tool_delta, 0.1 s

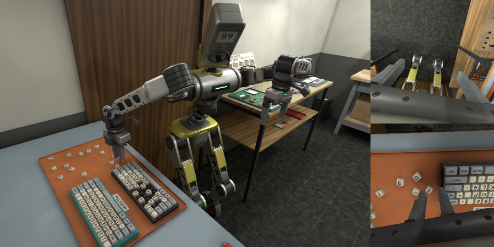R -247 557 731, 0 100 -1, 80 -1 -60, 25. L 358 376 768, 0 100 0, -82 0 -57, 110. Base. Camera 619, 2 47 88, 100 -4 0

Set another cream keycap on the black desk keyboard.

R504433501500500489500 L500500500 B500500500
